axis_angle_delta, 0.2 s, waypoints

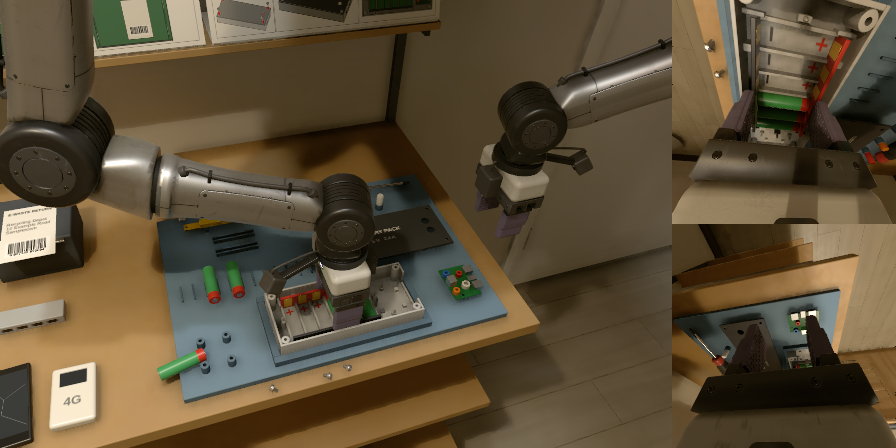R -4 -237 123, 0 0 -100, -100 -1 0, 51. L -36 27 51, 0 0 -100, 100 1 0, 67. Base. Camera -503 213 688, 67 -25 -69, -31 -95 4

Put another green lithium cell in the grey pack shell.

left position: 0.0 0.0 0.4; gripper: 7.9
base: 0.0 0.0 0.0
